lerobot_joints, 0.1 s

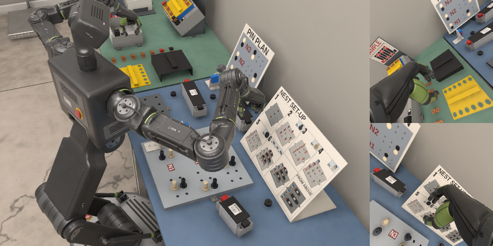R joints 121 82 -108 119 71 -76 53, 443 -383 215, -1 1 -100, 97 -26 -1, 42, tips 15 18 124, 24 76 125, 7 75 125, -10 40 66, -21 39 60. L joints 85 85 -70 111 92 -67 6, 444 374 220, 0 -1 -100, -94 35 -1, 34, tips 15 -23 124, 24 -72 125, 6 -71 125, -10 -40 66, -21 -39 59. Torso joints 446. Base. Camera -444 -1035 1174, 48 55 -69, 75 -66 0
{"right_j1.pos": 121.3, "right_j2.pos": 82.4, "right_j3.pos": -108.4, "right_j4.pos": 119.2, "right_j5.pos": 71.2, "right_j6.pos": -76.0, "right_j7.pos": 53.5, "right_grip.pos": 44, "right_thumb_x.pos": 14.7, "right_thumb_y.pos": 18.2, "right_thumb_z.pos": 124.2, "right_index_x.pos": 23.9, "right_index_y.pos": 75.9, "right_index_z.pos": 125.5, "right_middle_x.pos": 6.6, "right_middle_y.pos": 75.4, "right_middle_z.pos": 125.2, "right_ring_x.pos": -9.9, "right_ring_y.pos": 40.2, "right_ring_z.pos": 66.1, "right_little_x.pos": -21.0, "right_little_y.pos": 39.2, "right_little_z.pos": 59.5, "left_j1.pos": 85.4, "left_j2.pos": 85.1, "left_j3.pos": -69.9, "left_j4.pos": 110.7, "left_j5.pos": 91.8, "left_j6.pos": -67.3, "left_j7.pos": 6.3, "left_grip.pos": 35, "left_thumb_x.pos": 15.1, "left_thumb_y.pos": -22.6, "left_thumb_z.pos": 124.1, "left_index_x.pos": 24.3, "left_index_y.pos": -71.6, "left_index_z.pos": 125.2, "left_middle_x.pos": 6.0, "left_middle_y.pos": -71.4, "left_middle_z.pos": 125.4, "left_ring_x.pos": -10.0, "left_ring_y.pos": -40.0, "left_ring_z.pos": 65.9, "left_little_x.pos": -21.1, "left_little_y.pos": -39.2, "left_little_z.pos": 59.5, "t1.pos": 446.1, "forward.pos": 0.0, "left.pos": 0.0, "turn_left.pos": 0.0}

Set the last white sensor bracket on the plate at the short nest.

{"right_j1.pos": 121.2, "right_j2.pos": 82.4, "right_j3.pos": -108.4, "right_j4.pos": 119.1, "right_j5.pos": 71.1, "right_j6.pos": -75.9, "right_j7.pos": 53.4, "right_grip.pos": 45, "right_thumb_x.pos": 14.8, "right_thumb_y.pos": 18.0, "right_thumb_z.pos": 124.2, "right_index_x.pos": 23.8, "right_index_y.pos": 76.1, "right_index_z.pos": 125.4, "right_middle_x.pos": 6.6, "right_middle_y.pos": 75.5, "right_middle_z.pos": 125.1, "right_ring_x.pos": -10.0, "right_ring_y.pos": 40.2, "right_ring_z.pos": 65.7, "right_little_x.pos": -21.4, "right_little_y.pos": 39.1, "right_little_z.pos": 58.8, "left_j1.pos": 85.4, "left_j2.pos": 84.9, "left_j3.pos": -70.0, "left_j4.pos": 110.7, "left_j5.pos": 91.7, "left_j6.pos": -67.4, "left_j7.pos": 6.5, "left_grip.pos": 36, "left_thumb_x.pos": 15.1, "left_thumb_y.pos": -22.7, "left_thumb_z.pos": 124.1, "left_index_x.pos": 24.3, "left_index_y.pos": -71.4, "left_index_z.pos": 125.3, "left_middle_x.pos": 6.0, "left_middle_y.pos": -71.8, "left_middle_z.pos": 125.4, "left_ring_x.pos": -10.0, "left_ring_y.pos": -40.0, "left_ring_z.pos": 65.4, "left_little_x.pos": -20.8, "left_little_y.pos": -38.8, "left_little_z.pos": 59.0, "t1.pos": 446.1, "forward.pos": -5.2, "left.pos": 17.9, "turn_left.pos": 5.1}
